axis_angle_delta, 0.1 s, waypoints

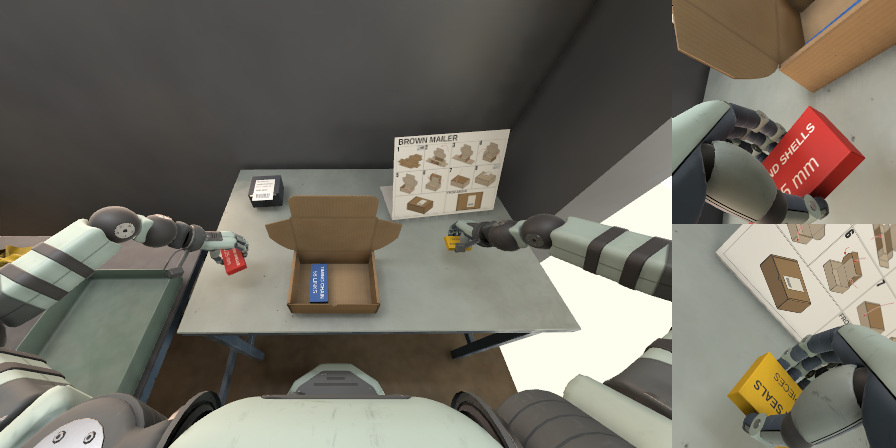R 512 -370 879, 0 -1 -100, 100 1 0, 40, tips 14 14 104, 17 66 105, 3 66 105, -11 66 102. L 447 294 899, 1 1 -100, -46 89 0, 47, tips 13 -9 105, 18 -68 105, 3 -68 106, -11 -69 102. Base. Head 0 52. Camera 129 0 1465, 61 0 -79, 0 -100 0

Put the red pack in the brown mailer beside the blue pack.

right position: -1.9 1.4 0.6; rotation: 0.00 0.02 1.00 13.7; gripper: 2.6; thumb: -0.1 1.7 -0.3; index: 0.0 -0.9 -0.1; middle: 0.0 -0.5 -0.1; ring: 0.0 -0.3 0.0
left position: -3.4 -4.0 1.4; rotation: -0.09 0.00 -1.00 4.7; gripper: 3.2; thumb: 0.0 -1.9 -0.2; index: 0.0 1.0 -0.1; middle: 0.0 0.7 -0.1; ring: 0.0 0.2 0.0
base: 0.0 0.0 0.0
head: -0.5 -0.1
